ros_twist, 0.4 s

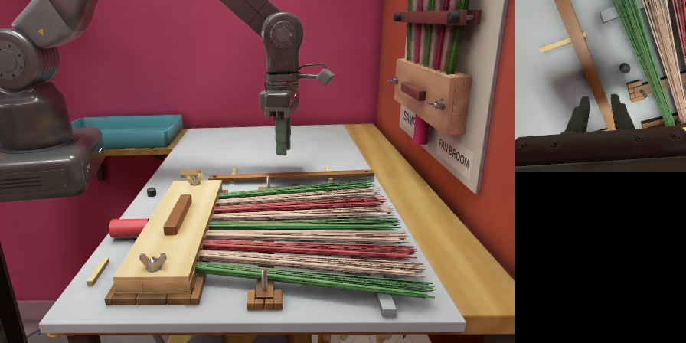R 580 -135 93, 0 0 -100, -40 -92 0, 31. Base. Camera 406 -969 349, 13 93 -34, 99 -15 -4

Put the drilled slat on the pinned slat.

twist: {linear: {x: 0.033, y: 0.008, z: -0.090}, angular: {x: 0.00, y: 0.01, z: 0.50}}
gripper: {position: 0.031}
cmd_vel: {linear: {x: 0.000, y: 0.000}, angular: {z: 0.000}}
